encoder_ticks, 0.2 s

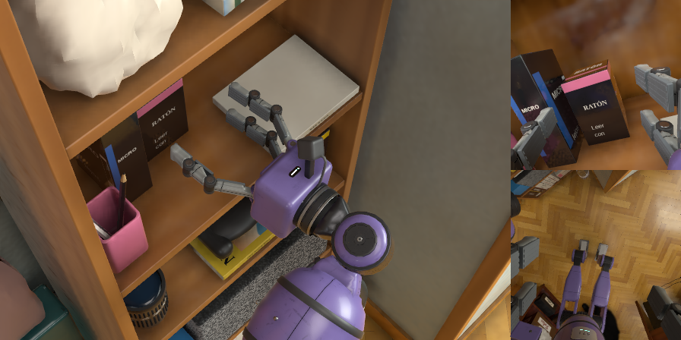R joints 154 55 -76 104 -51 99 -92, 420 33 594, 0 0 -100, 0 -100 0, 128. L joints 33 49 -2 123 142 87 61, 594 476 374, 62 78 0, 77 -62 -13, 98. Torso joints 376. Camera 30 404 1267, 49 1 -87, 3 -100 0
3803,2674,1185,3237,1469,3178,997,128,2420,2602,2023,3452,3660,3042,2741,98,376

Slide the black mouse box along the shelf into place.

3803,2674,1186,3237,1470,3178,998,128,2500,2551,2016,3392,3649,3110,2764,98,376
